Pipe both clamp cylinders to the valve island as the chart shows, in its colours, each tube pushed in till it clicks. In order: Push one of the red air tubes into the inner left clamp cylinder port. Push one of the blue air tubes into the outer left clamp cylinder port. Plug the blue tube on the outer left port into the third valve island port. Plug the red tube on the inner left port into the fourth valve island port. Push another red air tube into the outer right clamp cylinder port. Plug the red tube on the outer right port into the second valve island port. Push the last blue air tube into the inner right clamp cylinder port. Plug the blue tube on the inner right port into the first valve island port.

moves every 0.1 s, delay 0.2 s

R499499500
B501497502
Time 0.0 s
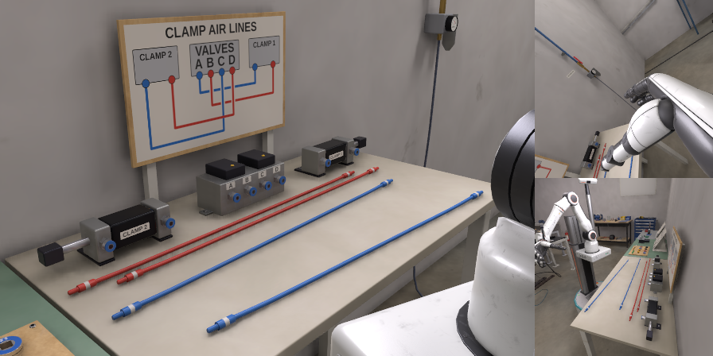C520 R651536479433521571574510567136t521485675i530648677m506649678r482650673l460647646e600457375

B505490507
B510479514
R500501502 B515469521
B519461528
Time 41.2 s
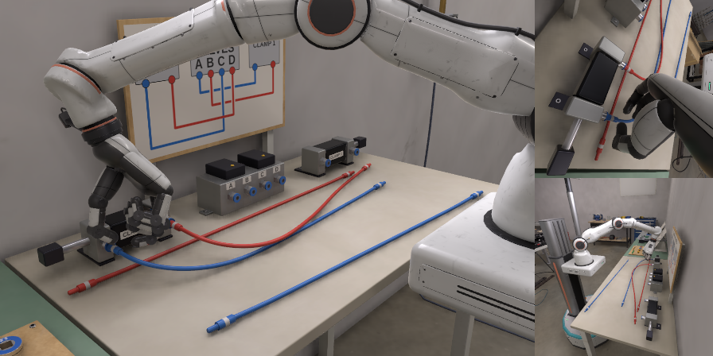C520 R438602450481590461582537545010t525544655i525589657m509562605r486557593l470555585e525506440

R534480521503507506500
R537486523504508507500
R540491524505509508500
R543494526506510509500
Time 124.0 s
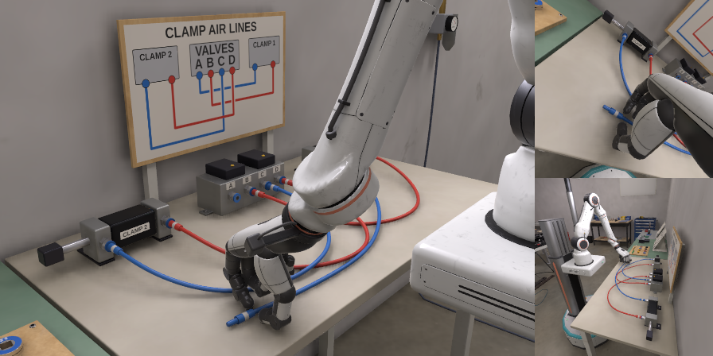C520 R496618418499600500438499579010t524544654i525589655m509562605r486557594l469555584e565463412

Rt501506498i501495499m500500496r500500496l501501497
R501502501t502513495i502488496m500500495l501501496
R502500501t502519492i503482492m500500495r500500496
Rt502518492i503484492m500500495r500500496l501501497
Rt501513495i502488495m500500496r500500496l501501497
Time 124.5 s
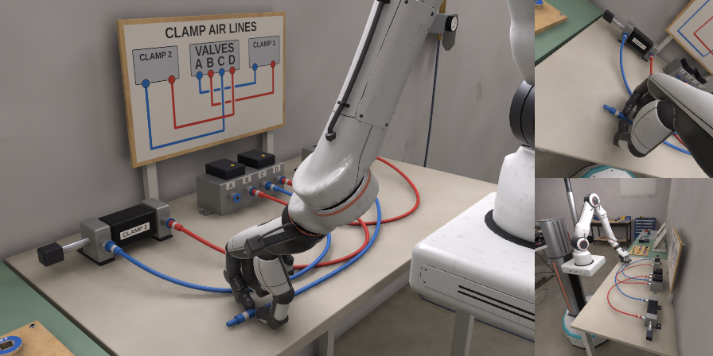C520 R496619418500600500438500579000t526553651i526581653m509561601r486557590l470556581e565463412

Rt500509497i501491497m500500496r500501496l501501497
R500499500t500506499i501493499m500500496r500501496l500501497
Rt500505499m500500496r500501496l500501497
Rt500506498m500500496r499501496l500501497
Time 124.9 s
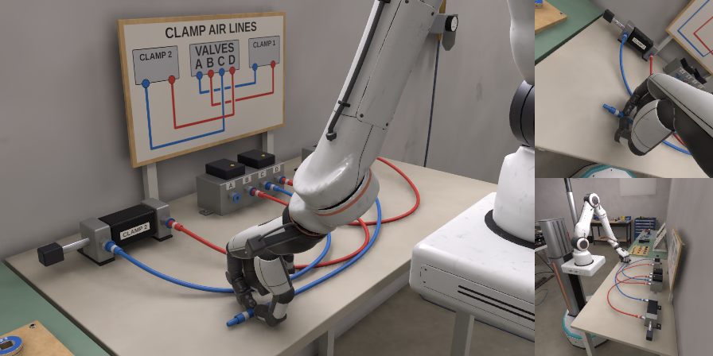C520 R496618418500600500438500579000t525556652i526580654m509561595r486558585l470557577e565463412

Rt501509496i502490496m500501497r499501497l500501497
Rt501512495i502488494r499502498
Rt501514494i502486493m500502498r500502498l500501499
Rt502516492i503484491
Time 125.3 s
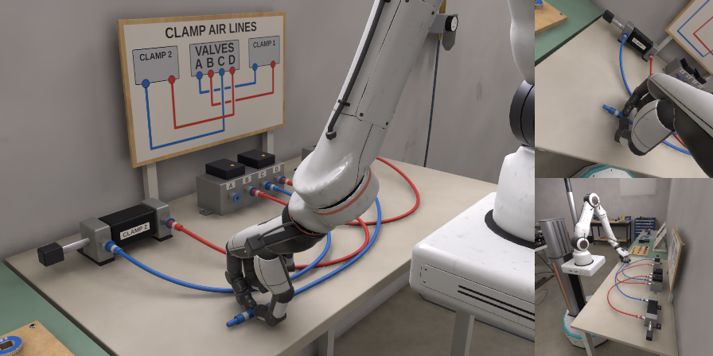C520 R496618418500600500438500579000t526556653i527579655m509562590r486559581l469559573e565463412

R501498501t502518491i504482490r500502499
R501496501t502519490i504481489
R501491501t502518491i504482490
R501485501t501514493i503485492m500501499r499501498l500500499
R501477503500504501500t501510496i502489495m500501498l500501498
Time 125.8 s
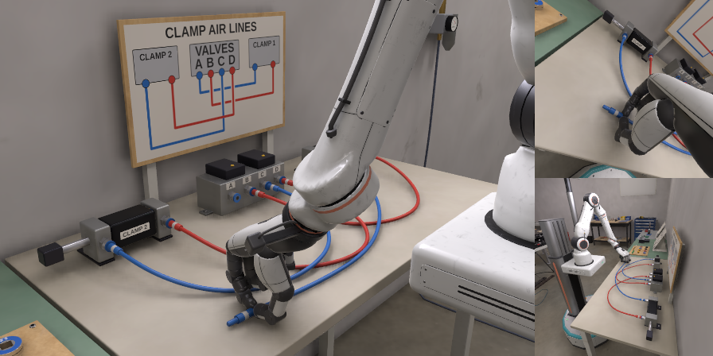C520 R496617418500600500438500579000t525557653i526579655m509564589r486561580l469560572e566462413

R502472506500509504500t501508496i502491495l500500499
R503473510501511506500t501510495i502489494m500499500
R504476515501513508500t501513494i502487493r500500501l501499501
R505482520501515509500t501515493i503485492m500500502
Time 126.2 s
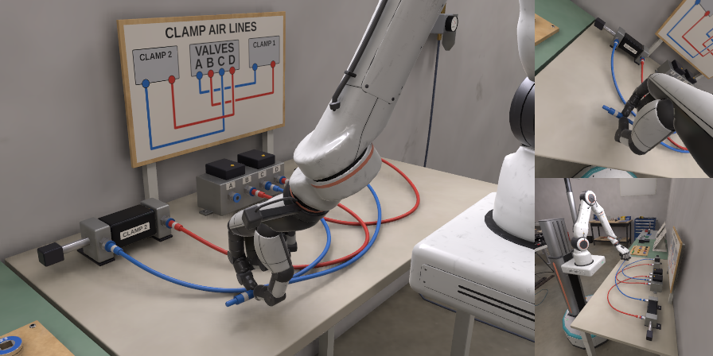C520 R496608420497600500443498582000t525556654i526579656m509565587r485562578l468561571e574458415

R505487522501515509500t502517491i504483490
R505491523501515509500t502519489i504481488
R505494524501515509500t503521488i505479487
R504494523501516508500
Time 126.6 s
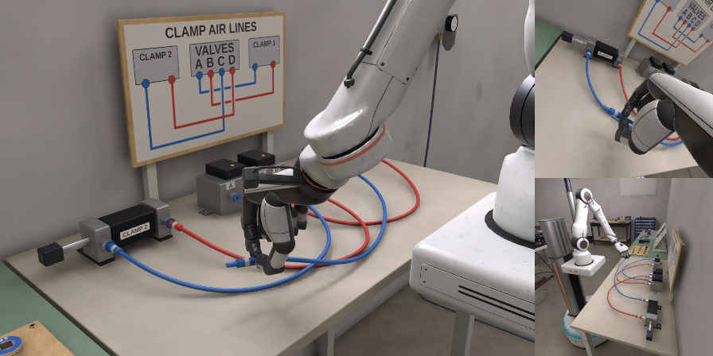C520 R497600428484599503463491592000t525557654i526579657m509564589r485561579l468560572e580456418

R505494523501516507500
R505494524500516506500
R504495523499516505500
R503494524499518504500t502520489i504480488
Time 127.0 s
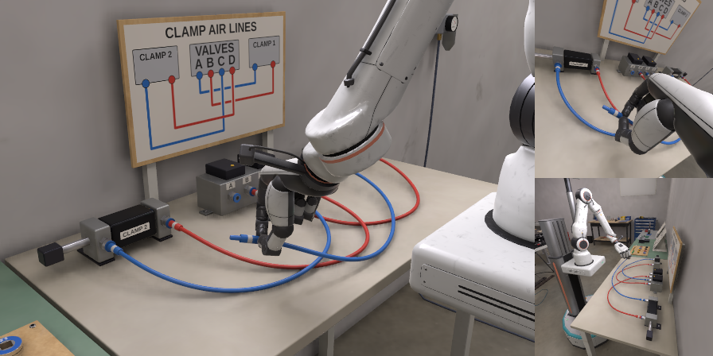C520 R498597438473596508487488598000t525557654i526579656m509564589r485561579l468560572e580456419

R503494524499518503500
R504495525499517502500t503521488i505479487
R503496526499517501500i504478486
R503498526498517501500
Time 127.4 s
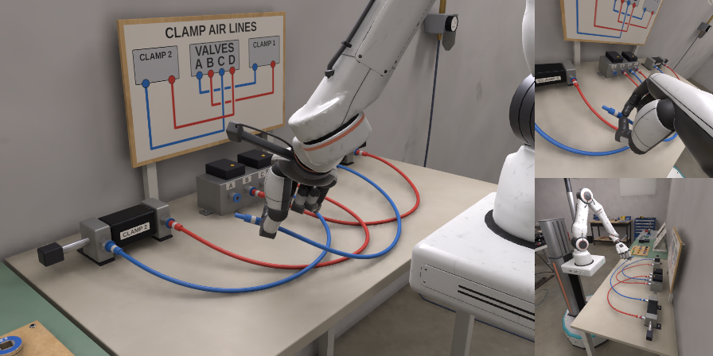C520 R499594449469594513514491599000t525557654i527579657m509564589r485561579l468560572e579456421

R503500526498517502500t503521487
R503502527498517501500
R503504528498518500500
R503506529498517499500
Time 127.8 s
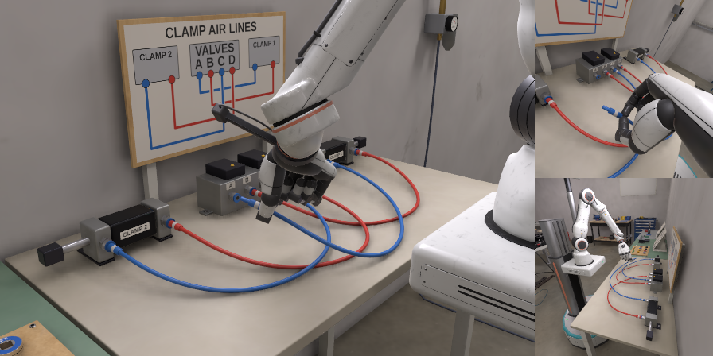C520 R500594461471594518539495592000t525557654i526579657m509564589r485561579l468560572e575457424

R503508529497516497500
R502509530496515495500
R502510532495514493500
R501497499500500501500
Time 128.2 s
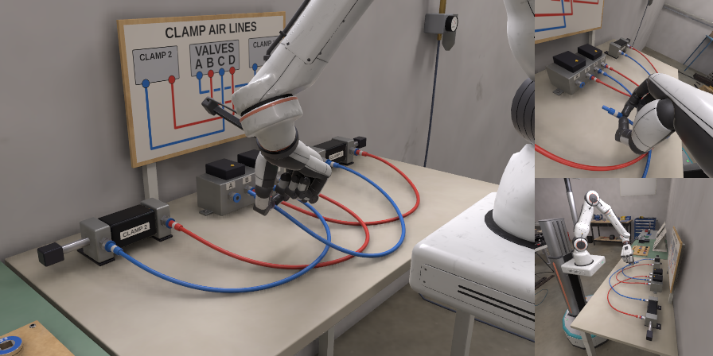C520 R501597474478595520562498579000t525557654i526579657m509564589r485561579l468560572e567460429

R501499501500501500500
hold
hold
hold
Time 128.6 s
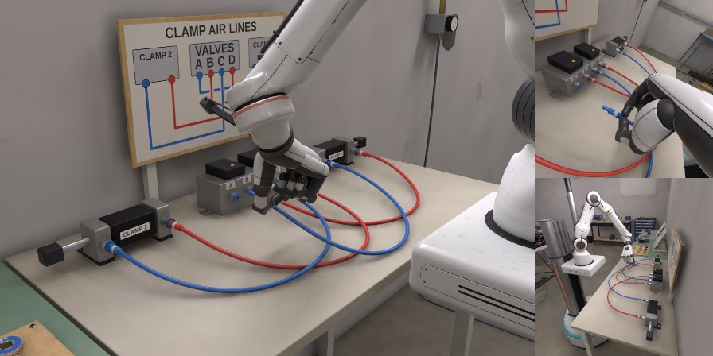C520 R501597474479596520563498578000t524557655i526579657m509564589r485561579l468560572e566461430

R502502506499502499500t503519489i504481489m500500499
R502504512498505498500t502515492i503485492m500500497r500501498l500501499
R501506519497507496500t502511494i502489494
R501507526496508494500i502489494m500500499r500501499
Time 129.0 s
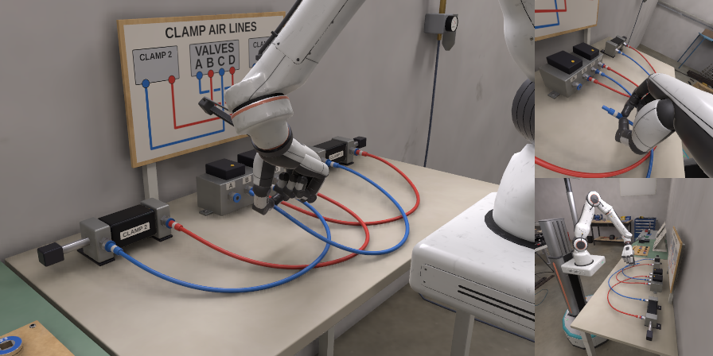C520 R501597475480596520564497577000t524556655i526579657m509564589r485561579l468560572e565461430

R499510532495506492500t501511494m500500501l501499501
R497513535494503490500t502514493i502487493m500500502r500500501
R494513532495501491500t502513494i502488494
R492512527497500493500t503515492i503486492
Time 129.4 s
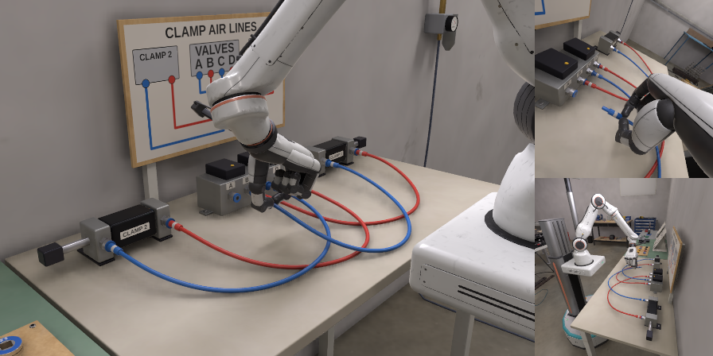C520 R502601486491598516571496570000t524556655i526578657m509564587r486562578l468560571e557466437

R491510520498500496500t503517491i503484491
R491508515t503519489i504482489
R493506510t504521487i505480487
R495504506t504524486i505478486
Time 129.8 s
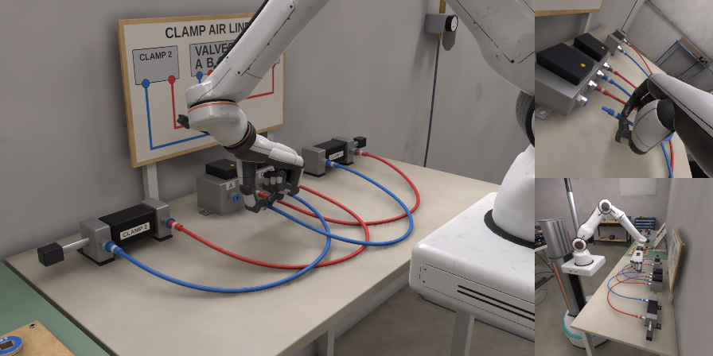C520 R498607498503600509572492569000t524556655i526578657m509564588r486562579l468560572e548475445

R498501503t503520489i504481489
Rt503516492i503485492m500500499r499501498l500501499
Rt502511494i502489494
Rt502512494r500500499l501500500
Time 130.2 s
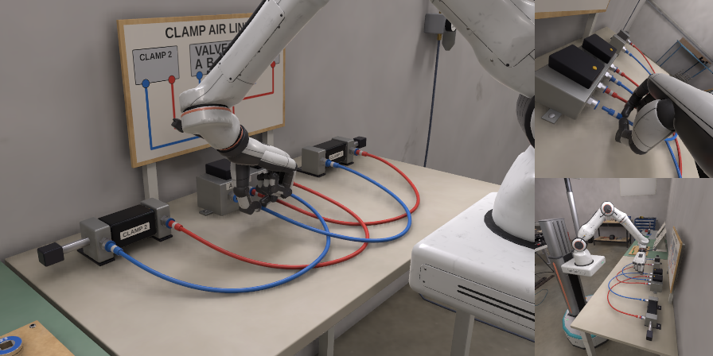C520 R495609501503600509572492569000t524556655i526578657m509564588r486562579l468560572e546478446

Rm500500501r500499501
hold
R501498501
hold
hold
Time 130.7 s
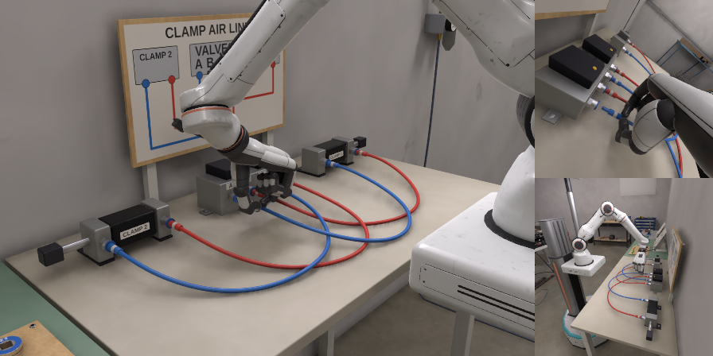C520 R495609501502600509572492569000t524556656i526578657m509564588r486561579l468560572e546478446

hold
R498498501
R494497502
R495497503
R498498502
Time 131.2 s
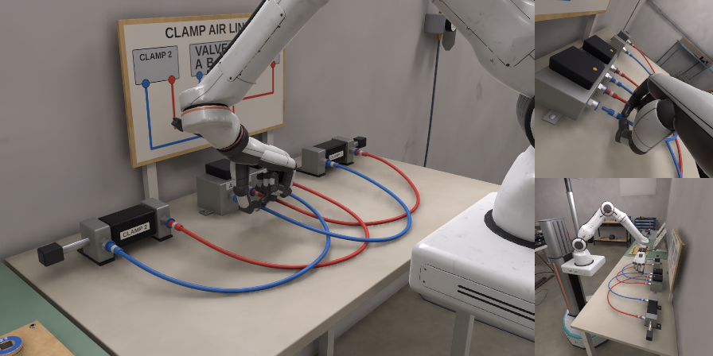C520 R495609501502600509572492569000t524556656i526578657m509564588r486561579l468560572e546478447

R499499502
R499499502
R500499502
R500499502
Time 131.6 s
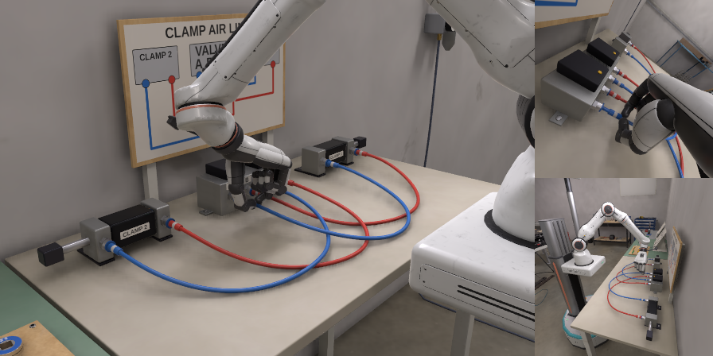C520 R493608502503600509572492569000t524556656i526578657m509564588r486561579l468560572e545479447

hold
hold
hold
R498498502
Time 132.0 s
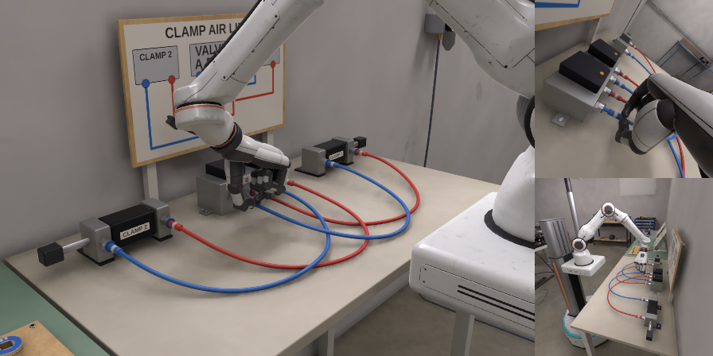C520 R492608503503600509572492569000t524556656i526578657m509564588r486561579l468560572e544479447

R495498505499501499500
R494498507t503514492i503486492
R493499507t503517491i503484491
R492499507t503519489i504482489
R492498509t504521488i504480488
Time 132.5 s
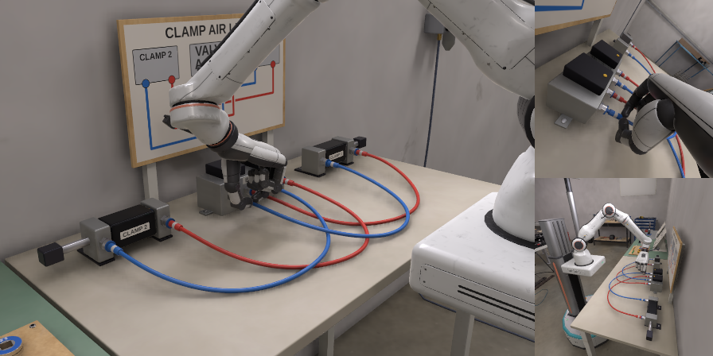C520 R491608504504600508572491569000t524556656i526578657m509564588r486561579l468560572e543481448

R493498508t504523486i505478486
Rt505524485i505477485
hold
hold
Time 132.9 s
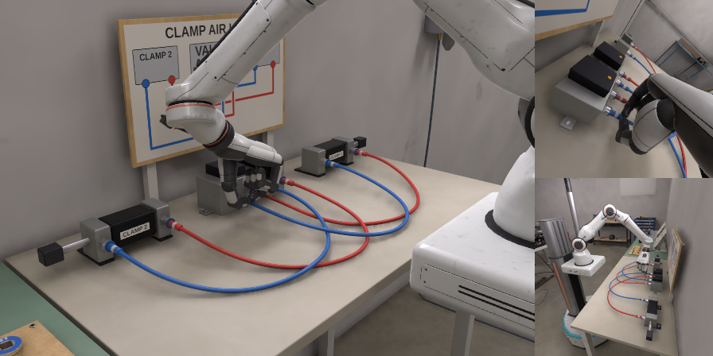C520 R489608505504600508572491568000t523556656i526578657m509564588r486561579l468560572e542482449

R499499502t504520487i504481487m500499502r500500501l501499501
R501499500t502505495i501496494m500501505r500500505l501500504
R502499500499500499500t500487500i498513499m500496511r500497511l501497509
R501498500t500480500i497519500m500499510r500497508l501497507
Rt500479501i497520502r500499505l500498504
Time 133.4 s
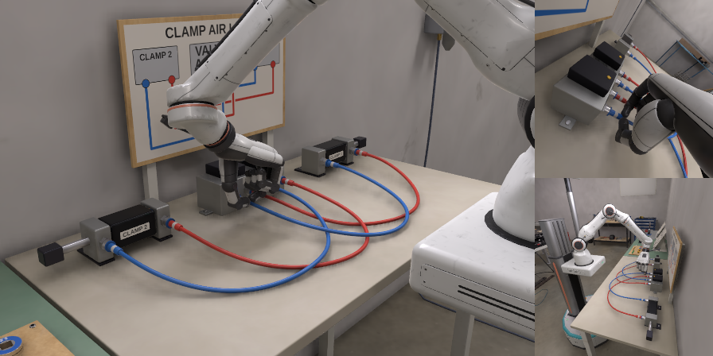C520 R490608505503600509572492569000t524556655i526578657m509564591r486561580l469559573e542482449

Rt500489500i499509500m500500503r500500503l500500502
Rt500497500m500499505r500500503l501500502
R502498500i500499500r500500503l501500502
R502491499t500501500r500499502l501500502
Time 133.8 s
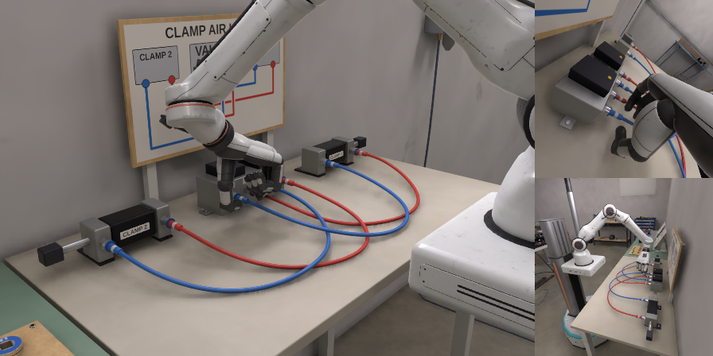C520 R489608505505600508572491569024t524535655i524599657m509562601r486559589l469557580e542482449

R502482497r500499502l500500502
R504472494501500502500l500499502
R508465492502500504500
R514461488504499508500l501499501
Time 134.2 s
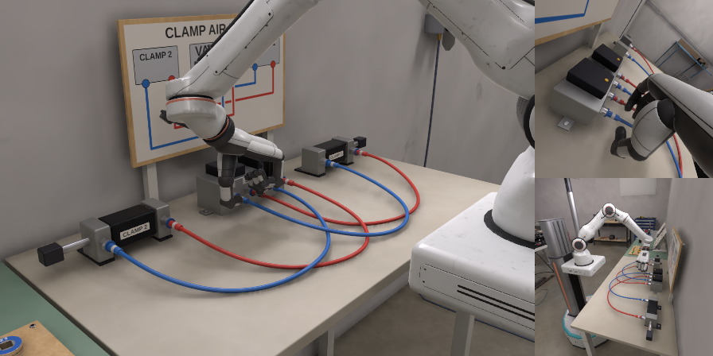C520 R490604505504600508572491569023t524536655i524598656m509561605r486558593l470556583e544480448

R519460485507498512500
R523465483508498513500
R525471483508498513500
R526475482508498514500
